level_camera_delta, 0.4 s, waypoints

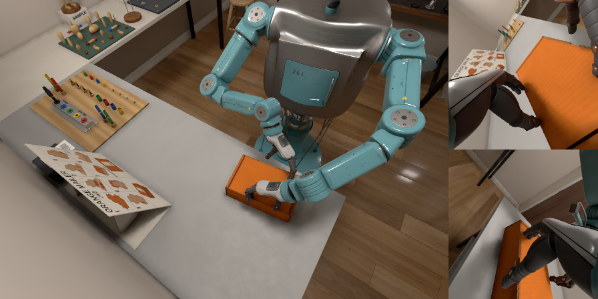R 166 770 429, -14 97 -22, 63 -9 -77, 96, tips 16 -12 123, 21 106 124, 4 106 125. L 95 763 288, -10 98 -15, 89 2 -45, 70, tips 14 -5 124, 20 -90 125, 4 -89 125. Base. Camera 853, -4 83 55, 100 5 0

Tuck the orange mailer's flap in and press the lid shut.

R499499500500500500497t500508501i500491502m500495500 L501504500499500498493t501494500i501508500m500504499 B500500500
